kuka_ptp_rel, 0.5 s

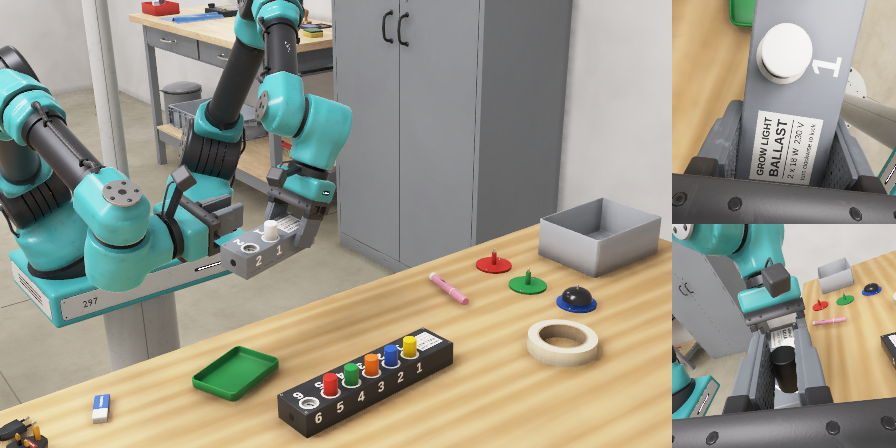R joints 1 44 70 70 90 -100, 680 -105 278, -12 99 4, 97 13 -22, 19. L joints -22 37 90 5 54 124, 625 31 190, -3 -40 -92, -96 -23 14, 60. Camera 1728 -667 732, -75 54 -38, 59 80 -3

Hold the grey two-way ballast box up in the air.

R: PTP_REL {A1 -0.69, A2 1.18, A3 1.99, A4 0.44, A5 -0.37, A6 -3.84}
R: GRIP(0.0)
L: PTP_REL {A1 -1.37, A2 0.35, A3 -1.61, A4 0.74, A5 2.10, A6 1.71}
L: GRIP(50.0)
